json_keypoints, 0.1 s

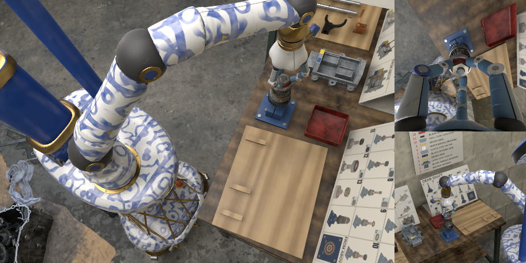R 377 454 201, 2 1 -100, 70 -72 1, 32, tips 0 -24 147, 24 7 147, -16 17 146. Base. Camera 510 -13 919, -32 27 -91, 83 55 -13
{"arm": {"points": [374.5, 453.7, 320.9, 359.3, 473.2, 200.6, 395.7, 435.6, 201.2], "thumb": [0.0, -24.2, 146.8], "index": [24.1, 6.8, 146.6], "middle": [-16.0, 16.8, 146.2]}, "base": [0.0, 0.0, 0.000]}

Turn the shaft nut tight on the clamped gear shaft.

{"arm": {"points": [374.6, 454.0, 320.6, 354.3, 478.9, 200.2, 401.1, 430.7, 201.1], "thumb": [0.0, -33.2, 145.8], "index": [27.1, 13.8, 146.6], "middle": [-26.0, 16.8, 146.1]}, "base": [0.1, 0.1, 0.000]}
